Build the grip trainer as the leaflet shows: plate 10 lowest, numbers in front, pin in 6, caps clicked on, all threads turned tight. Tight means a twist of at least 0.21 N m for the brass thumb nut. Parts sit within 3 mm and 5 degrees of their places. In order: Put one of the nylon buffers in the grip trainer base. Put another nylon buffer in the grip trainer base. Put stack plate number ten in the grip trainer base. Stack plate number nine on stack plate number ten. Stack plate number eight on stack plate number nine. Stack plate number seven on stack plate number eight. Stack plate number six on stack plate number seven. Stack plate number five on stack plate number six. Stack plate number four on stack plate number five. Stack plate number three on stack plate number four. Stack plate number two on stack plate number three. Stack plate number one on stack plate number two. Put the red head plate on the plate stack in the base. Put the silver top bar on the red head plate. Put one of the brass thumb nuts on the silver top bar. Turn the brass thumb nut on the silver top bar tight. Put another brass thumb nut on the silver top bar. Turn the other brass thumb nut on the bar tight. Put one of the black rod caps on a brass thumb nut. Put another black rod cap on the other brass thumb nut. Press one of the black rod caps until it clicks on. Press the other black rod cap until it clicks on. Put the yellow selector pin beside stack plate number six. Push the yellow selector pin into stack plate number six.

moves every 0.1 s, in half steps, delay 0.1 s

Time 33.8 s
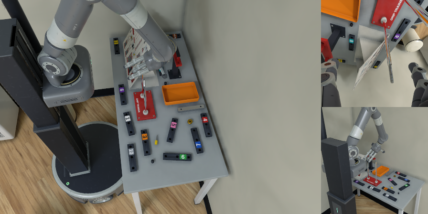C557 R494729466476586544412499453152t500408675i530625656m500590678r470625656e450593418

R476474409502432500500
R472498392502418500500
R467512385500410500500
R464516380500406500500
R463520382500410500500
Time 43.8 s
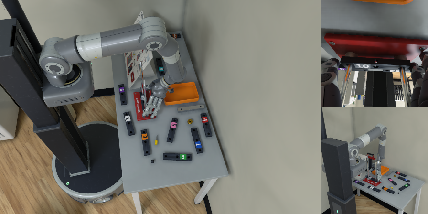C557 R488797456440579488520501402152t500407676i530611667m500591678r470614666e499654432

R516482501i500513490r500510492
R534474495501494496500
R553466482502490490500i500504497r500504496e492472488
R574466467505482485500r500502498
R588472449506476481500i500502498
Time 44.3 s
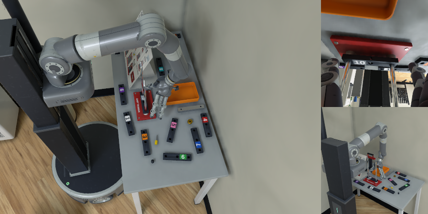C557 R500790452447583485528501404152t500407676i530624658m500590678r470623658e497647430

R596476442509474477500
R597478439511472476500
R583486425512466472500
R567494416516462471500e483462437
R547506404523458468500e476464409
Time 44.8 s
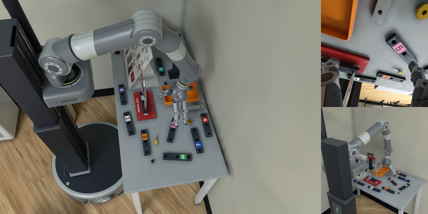C557 R525786433473595484557502418152t500407676i530625657m500590678r470624657e493638419

R529516390527454467500e467468387
R514516395529456469500e465478386
R509512410528462475500e463488392
R507512420527466479500e460506387
R506512422526468483500e452522376
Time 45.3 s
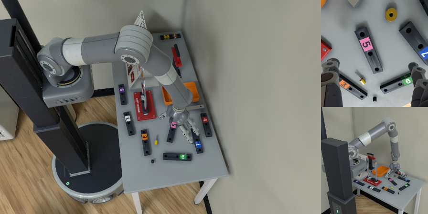C557 R531789407501600505585501447152t500407676i530625657m500590678r470624657e484634389

R505508426527470487500e446536370
R506504432527470487500e437548370
R508504434527470487500e431558379
R507506428529470490500
R510506424530466492500
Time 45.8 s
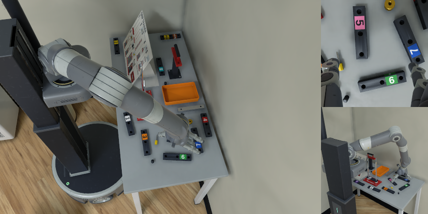C557 R533791387507595531597501475152t500407676i530625657m500590678r470624657e467648356

R510506422532466494500
R507506436527472496500
R506504454521480498500
R503502478511488498500
R501502494
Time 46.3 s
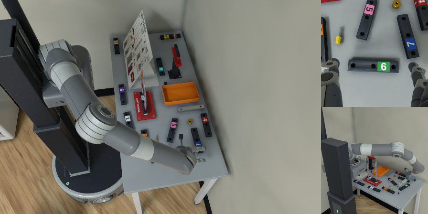C557 R534792373500586551600500499152t500407676i530625657m500590678r470624657e459668344

hold
hold
R498510500
R496524497
R496538497
R498544498
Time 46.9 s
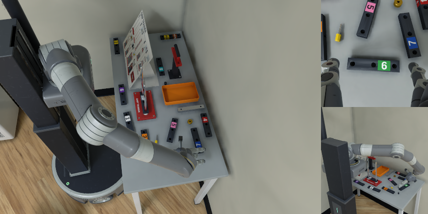C557 R534795372501586551600500499152t500407676i530625657m500590678r470624657e460672344

R500540498
R500532502
R500520502
R500512500
hold
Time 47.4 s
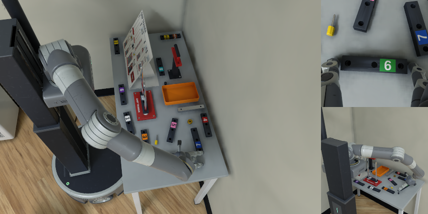C557 R534804372501586551600500499152t500407676i530625657m500590678r470624657e461678344

hold
Rt500505500m500496500
Rt500512500m500488500
hold
Rt500511502i500499501m500490503
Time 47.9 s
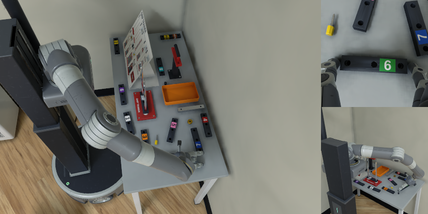C557 R534804372501586551600500499150t500412675i530625657m500585677r470624657e461678345

Rt500521506i500494505m500469506r500495505
Rt500533506i500493506m500448504r500493506
Rt500538506i500493506m500441501r500493506
Rt500538505i500492506r500492506
Ri500492506r500492506
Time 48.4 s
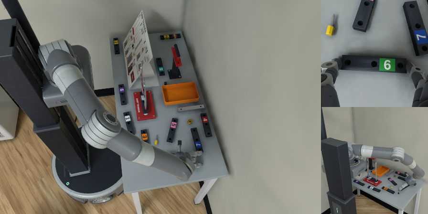C557 R534803372501586551600500499143t500415676i530617664m500581679r470617663e461678344

Ri500492506r500492506
Ri500492505m500442501r500492506
Ri500492505m500442500
R498504502
R496498501500500502500i500493504r500492506
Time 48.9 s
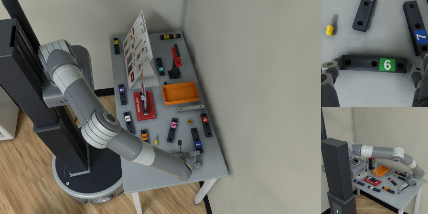C557 R534803372501586551600500499143t500415676i530605671m500581679r470616665e461677344

R496486501
R495468503500498500500
R493446515500492500500i500497501e493462496
R488430528500484500500
R480418549502472500500i500497501
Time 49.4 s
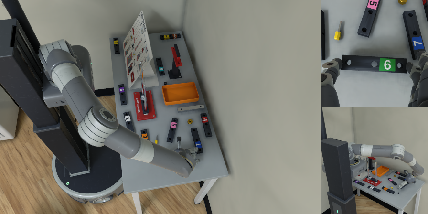C557 R532793375498586550600500505143t500415677i530598675m500581679r470608670e459668344

R470410563502464502500i500496501
R466406573502458502500
R466404577502456500500
R466404577502456500500e506430530
R465404579502456502500e505434534
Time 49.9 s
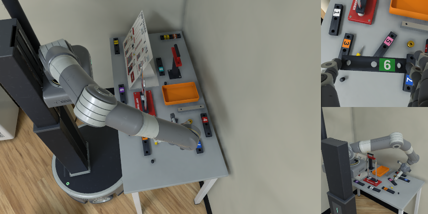C557 R523768394479586546591499542143t500415676i530594676m500581679r470608670e460647351

R463404578502456502500
R463404578502456502500
R465404580502456502500
R465404580502456502500
R465404580502456502500e504446548
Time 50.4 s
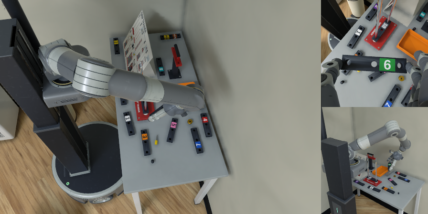C557 R512742416462586534566500575143t500415677i530594676m500581679r470608670e462628364

R463406580502454502500
R462416582502448502500
R462426584502440502500
R459440589502432502500
R455456589500428502500e534484571
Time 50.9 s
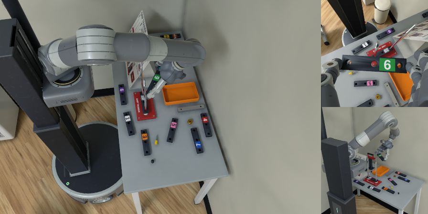C557 R501721438450586510517499598143t500415677i530594676m500581679r470608670e465616380

R450478582500438502500
R448496571502454502500
R454506552502474500500
R467508530500492500500
R483506513
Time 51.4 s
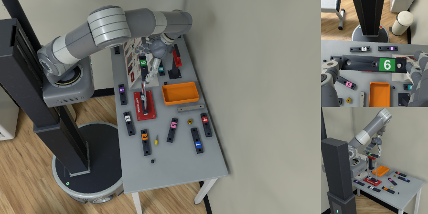C557 R489720455449586490480500598143t500415677i530594676m500581679r470608670e471614392

hold
R500498500502500500500
hold
hold
R502502500500500502500
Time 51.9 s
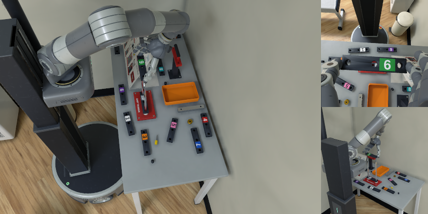C557 R488720455449586490480499598143t500415677i530594676m500581679r470608670e471614392

R502506502
R500512502498498502500
R498518502498498502500
R500526502
R502532500
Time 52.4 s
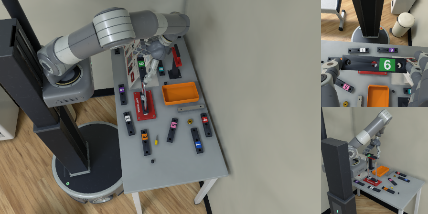C557 R488725456448585489479500598143t500415677i530594676m500581679r470608670e474618393

R500538500e521528496
R500542500
R500540500499500504500
R502536500498500510500
R502552500498500512500
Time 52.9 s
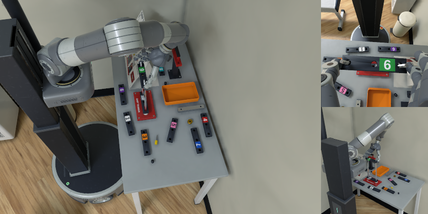C557 R488737456445582488479500598143t500415677i530594676m500581679r470608670e481626394

R500576500498500510500
R500594502499500506500e545574509
R500606502e542580507
R498612500e537580510
R498612502e532576513
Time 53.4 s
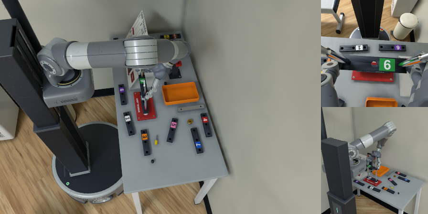C557 R488764456440579487479500598143t500415676i530594676m500581679r470608670e493646397

R498612502e530580514
R498608502
R498590502
R498568502
R498540502
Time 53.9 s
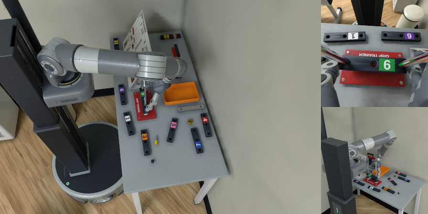C557 R488790456440579487479500598143t500414676i530594676m500581679r470608670e499666402

R498520502t500528505m500456503
R498506502t500509502m500485503
R500500502t500499500m500501500
Rt500498500m500502500
R500500500t500498500m500503500
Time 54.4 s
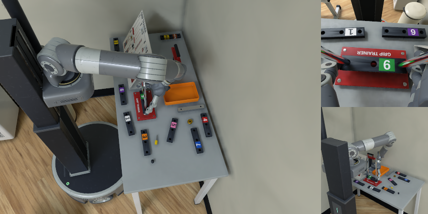C557 R488793456440579487479500598148t500411675i530594676m500582678r470608670e500667402

R500500500t500497501m500504501
Rt500495500i500514493m500506500r500508494
Ri500517491m500505500r500511491
R502498500t500499500i500521488r500509493
R508488502i500515490m500501500
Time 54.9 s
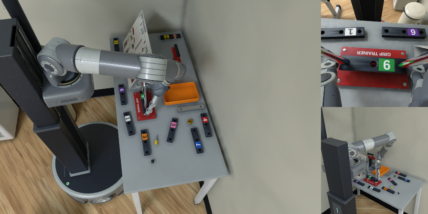C557 R488793456441579487479500598152t500406675i530610668m500590678r470612667e500667402

R518476504i500512491r500513489
R531458507i500509493e498480502
R543444509r500509492e497474505
R547438508e498470512
R545438511r500505496
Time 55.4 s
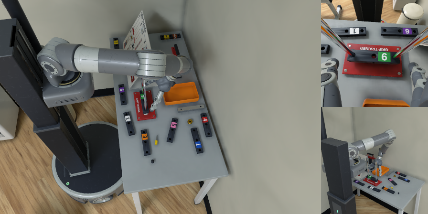C557 R497781458441579487479500598152t500407676i530625657m500590678r470620661e499661403

R535452507r500503497
R522470505
R512486502r500505496
Rr500505496
hold
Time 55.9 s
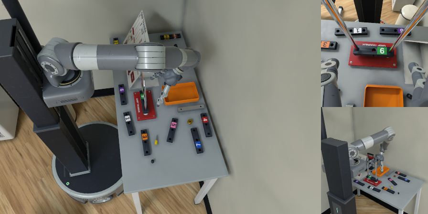C557 R503773459441579487479500598152t500407676i530625657m500590678r470621660e498657406

Rr500503497
Rt500501501r500501499
Rt500514506i500486511m500489505r500487510
Rt500556514i500450529m500466511r500452528
Rt500596506i500416532m500439512r500416532
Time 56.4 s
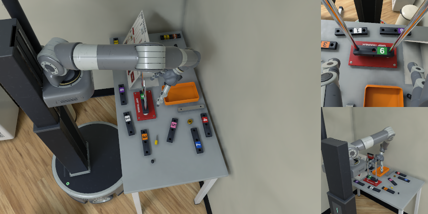C557 R503773459441579487479500598136t500421682i530610669m500580683r470610668e498657406

Rt500622480i500407521m500441507r500406521
Rt500600468i500434507m500450500r500434507
hold
Rt500532479
Rt500525482i500490498m500477498r500491499
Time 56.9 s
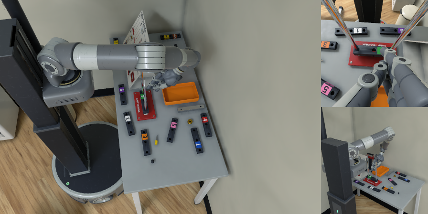C557 R503773459441579487479500598000t500522675i530519690m500537692r470519690e498657406

R502498500t500523483m500477498r500492499
R510482502500504498500t500520484m500478499
R521462506500508498500t500522481m500475498
R541432509501514494500t500523480i500499500
R554410515502520492500t500523479m500477498e482452488
